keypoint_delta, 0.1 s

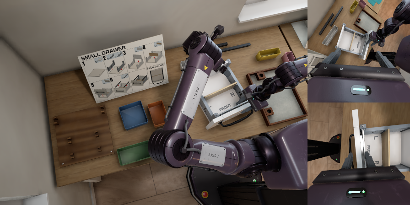R 425 1085 356, -31 94 -14, -43 0 91, 37. L 246 823 440, 53 84 12, 58 -26 -77, 110. Base. Camera 1261, 1 94 33, 100 -1 0

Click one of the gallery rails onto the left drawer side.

R500498501499500499499500499 L500500500500500501500500500 B500500500
